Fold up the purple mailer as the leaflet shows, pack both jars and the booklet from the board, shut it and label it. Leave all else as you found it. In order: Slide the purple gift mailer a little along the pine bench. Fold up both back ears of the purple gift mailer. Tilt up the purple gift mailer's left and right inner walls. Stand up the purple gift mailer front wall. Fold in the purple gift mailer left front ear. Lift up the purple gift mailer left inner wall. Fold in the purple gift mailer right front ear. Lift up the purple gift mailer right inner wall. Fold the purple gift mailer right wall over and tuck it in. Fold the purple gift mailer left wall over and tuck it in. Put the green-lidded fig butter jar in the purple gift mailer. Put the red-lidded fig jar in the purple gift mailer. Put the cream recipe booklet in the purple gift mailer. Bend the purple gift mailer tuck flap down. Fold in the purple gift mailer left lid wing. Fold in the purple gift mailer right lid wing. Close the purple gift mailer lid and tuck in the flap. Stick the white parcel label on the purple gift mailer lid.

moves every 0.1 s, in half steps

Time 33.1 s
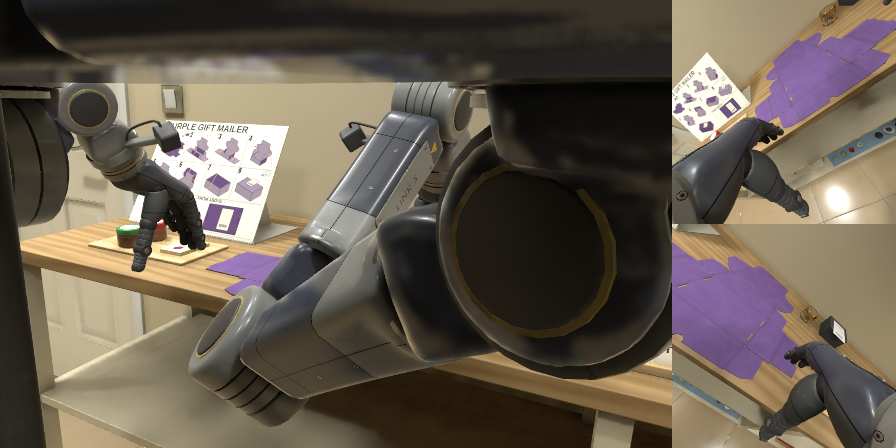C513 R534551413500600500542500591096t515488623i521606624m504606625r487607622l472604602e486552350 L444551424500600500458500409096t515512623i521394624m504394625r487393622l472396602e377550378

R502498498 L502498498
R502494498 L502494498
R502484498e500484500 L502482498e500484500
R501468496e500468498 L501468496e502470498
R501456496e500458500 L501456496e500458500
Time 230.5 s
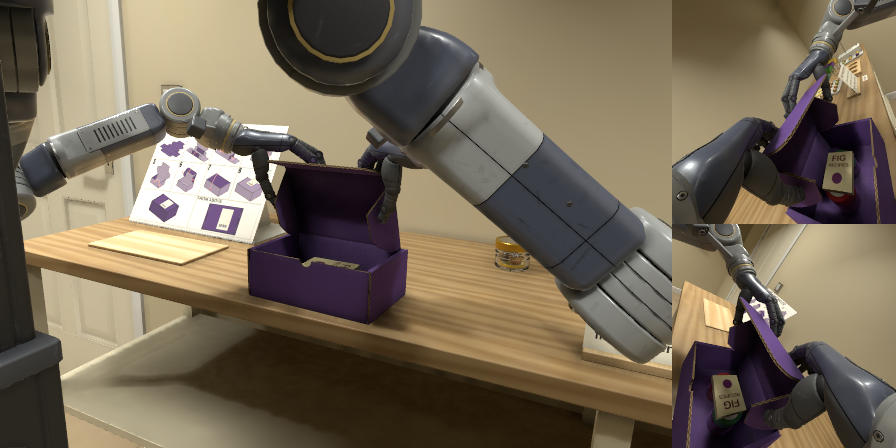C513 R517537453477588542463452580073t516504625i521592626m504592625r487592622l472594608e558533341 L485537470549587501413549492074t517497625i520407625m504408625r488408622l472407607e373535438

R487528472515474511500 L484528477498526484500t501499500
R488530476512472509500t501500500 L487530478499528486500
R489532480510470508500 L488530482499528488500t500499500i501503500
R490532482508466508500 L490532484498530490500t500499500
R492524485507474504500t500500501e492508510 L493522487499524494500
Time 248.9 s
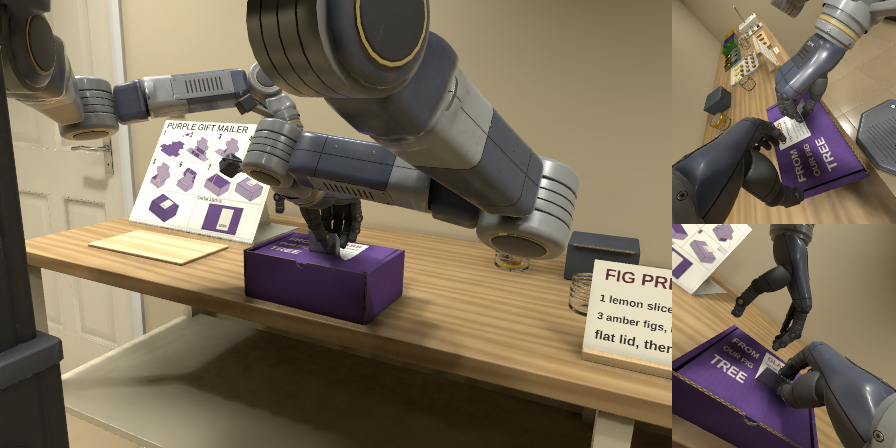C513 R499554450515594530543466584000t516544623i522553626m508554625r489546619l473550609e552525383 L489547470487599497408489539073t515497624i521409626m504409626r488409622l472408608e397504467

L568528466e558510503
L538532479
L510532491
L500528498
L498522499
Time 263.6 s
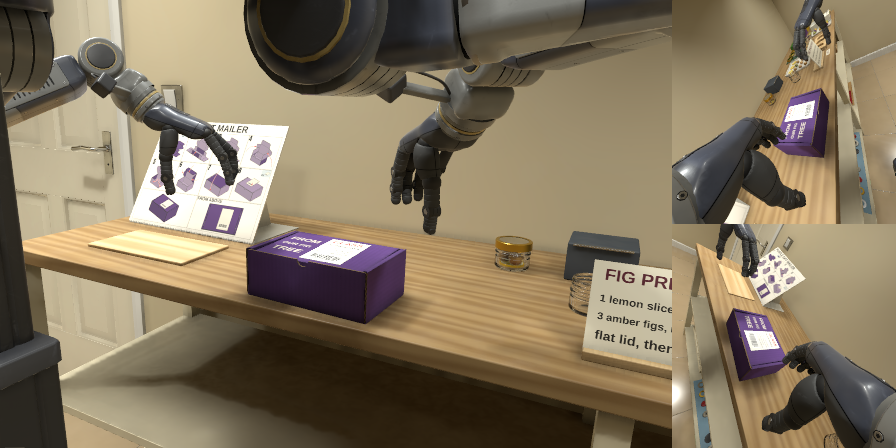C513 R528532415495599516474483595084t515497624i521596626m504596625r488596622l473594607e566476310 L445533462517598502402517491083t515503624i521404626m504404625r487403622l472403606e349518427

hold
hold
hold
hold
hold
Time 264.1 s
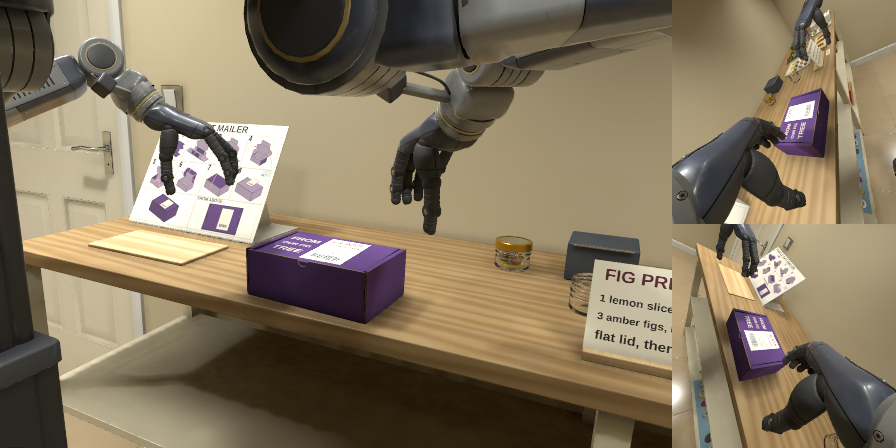C513 R528532415495599516474483595084t515497624i521596626m504596625r488596622l473594607e566476310 L445533462517598501402517491083t515503624i521404626m504404625r487403622l472403606e349518427

done
